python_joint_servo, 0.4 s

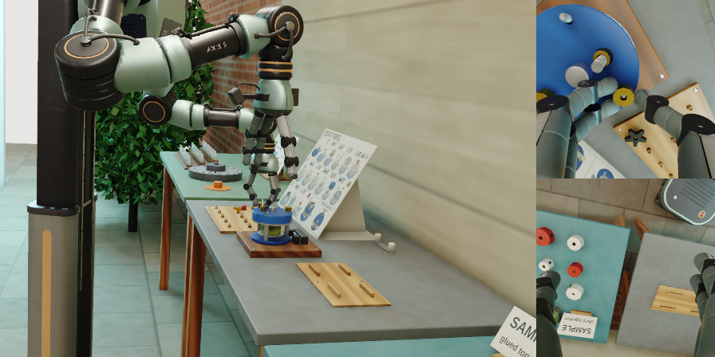R joints 0 54 125 59 -108 -91, 384 -370 349, 3 0 -100, -50 87 -1, 126, tips 0 -75 146, 12 74 147, -12 74 147. L joints -13 22 105 21 -91 -15, 348 336 126, 0 0 -100, -93 36 0, 14, tips 0 16 145, 12 -16 147, -12 -13 147. Torso joints 930. Base. Camera 407 -1477 519, -2 98 -18, 100 4 7
right.servo_j([0.001, 0.946, 2.184, 1.026, -1.890, -1.582])
right.gripper.move(0.126)
right.move_thumb(0.000, -0.075, 0.146)
right.move_index(0.012, 0.074, 0.147)
right.move_middle(-0.012, 0.074, 0.147)
left.servo_j([-0.232, 0.381, 1.838, 0.371, -1.586, -0.268])
left.gripper.move(0.014)
left.move_thumb(0.000, 0.016, 0.145)
left.move_index(0.012, -0.016, 0.147)
left.move_middle(-0.012, -0.013, 0.147)
torso.move(0.930)
base.move(0.000, 0.000, 0.000)

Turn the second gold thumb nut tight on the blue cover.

right.servo_j([0.002, 0.945, 2.183, 1.025, -1.891, -1.582])
left.servo_j([-0.231, 0.372, 1.839, 0.362, -1.591, 0.656])
left.gripper.move(0.018)
left.move_thumb(0.000, 0.019, 0.145)
left.move_index(0.012, -0.018, 0.147)
left.move_middle(-0.012, -0.015, 0.146)
